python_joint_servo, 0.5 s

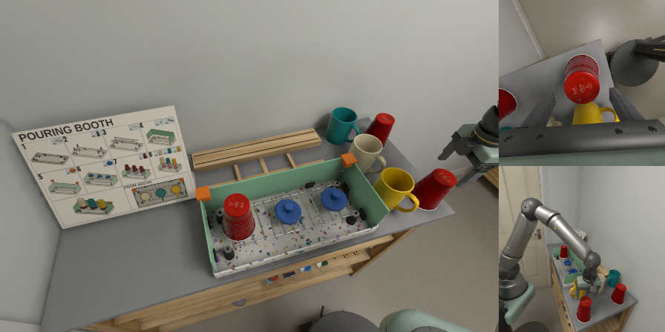R joints 61 23 -38 107 17 56 -127, 27 -471 154, 0 0 -100, -36 93 0, 83. Torso joints 520. Base. Camera 412 101 682, 22 -58 -78, -94 -35 -1
arm.servo_j([1.057, 0.395, -0.666, 1.872, 0.290, 0.970, -2.219])
arm.gripper.move(0.083)
torso.move(0.520)
base.move(0.000, 0.000, 0.000)

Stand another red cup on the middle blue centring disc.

arm.servo_j([1.100, 0.466, -0.620, 1.925, 0.350, 0.858, -2.269])
